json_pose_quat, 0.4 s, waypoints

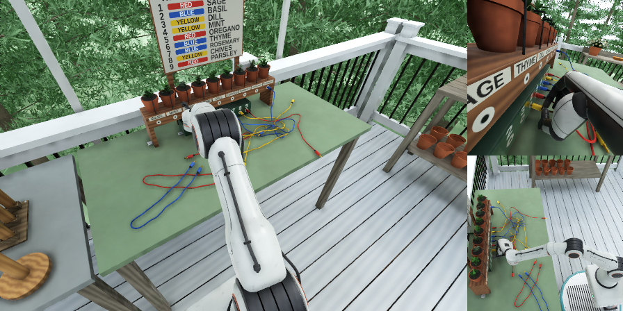R 851 -327 24, 45 -19 -87, 0 -98 21, 0, tips 23 55 155, 26 76 157, 9 62 103, -14 57 91, -30 56 83. Base. Head -33 44. Camera 11 111 721, 61 -39 -69, -54 -84 0
{"arm": {"position": [0.851, -0.327, 0.024], "rotation": [0.102, 0.967, 0.023, 0.232], "gripper": 0.000, "thumb": [0.023, 0.055, 0.155], "index": [0.026, 0.076, 0.157], "middle": [0.009, 0.062, 0.103], "ring": [-0.014, 0.057, 0.091], "little": [-0.030, 0.056, 0.083]}, "base": [0.000, 0.000, 0.000], "head": [-0.571, 0.766]}

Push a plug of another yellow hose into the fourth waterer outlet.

{"arm": {"position": [0.865, -0.321, 0.029], "rotation": [0.102, 0.967, 0.024, 0.232], "thumb": [0.024, 0.060, 0.153], "index": [0.027, 0.070, 0.155], "middle": [0.009, 0.062, 0.097], "ring": [-0.015, 0.059, 0.086], "little": [-0.030, 0.057, 0.079]}}
